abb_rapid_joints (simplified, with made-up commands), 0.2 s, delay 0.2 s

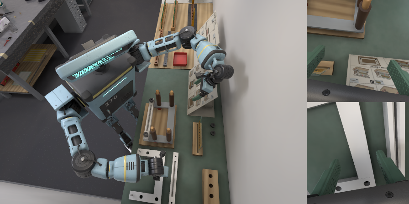R joints 108 22 -107 72 -82 76 -77, 568 -146 99, 0 0 -100, 81 58 0, 63. L joints 130 48 -113 78 -47 106 -120, 450 315 296, -43 -25 -86, -50 87 -1, 110. Torso joints 488. Base. Camera 703 -197 1084, -42 32 -85, 72 69 -9
T_ROB_R: MoveAbsJ [107.7,21.9,-107.2,71.7,-81.9,76.0,-77.4], v10, fine, tool0;
T_ROB_R: g_MoveTo 62.8;
T_ROB_L: MoveAbsJ [130.1,47.9,-112.8,77.9,-46.8,106.2,-119.9], v10, fine, tool0;
T_ROB_L: g_MoveTo 109.8;
Set_torso [488.1];
Set_base [0.0,0.0,0.0];

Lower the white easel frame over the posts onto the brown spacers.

T_ROB_R: MoveAbsJ [105.8,21.3,-107.7,70.9,-83.0,74.4,-77.4], v100, fine, tool0;
Set_base [0.0,-0.1,0.0];
